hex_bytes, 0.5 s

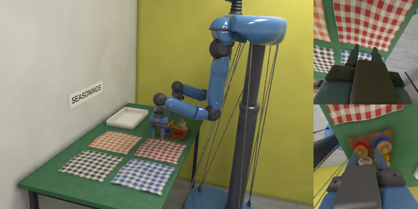R 150 686 1773, 0 100 0, -94 0 33, 50. L 34 691 1505, -1 100 0, 96 1 -30, 40. Base. Camera 1614, 1 31 95, 100 -4 0

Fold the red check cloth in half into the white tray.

8008008008008008007799C48697FB80080080092B85E9C3801
